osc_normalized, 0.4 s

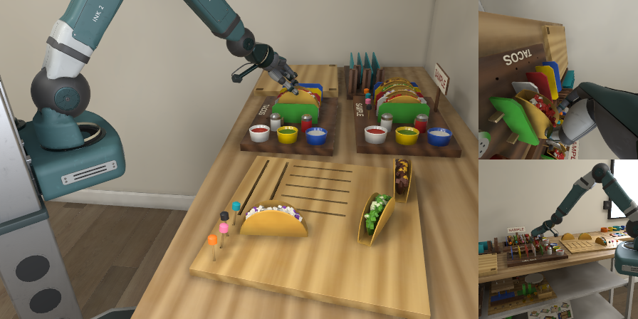R 693 -16 121, 46 -48 -75, 76 65 4, 18, tips 14 23 124, 15 69 125, 7 44 68. Base. Camera -63 -893 495, 47 75 -46, 83 -55 -6

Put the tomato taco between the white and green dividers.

[0.001, 0.000, -0.115, 0.000, 0.000, 0.000, 0.94, 0.000, 0.000, 0.000, 0.000, 0.000, 0.000, 0.000, 0.000, 0.000, 0.000, 0.000, 0.000]
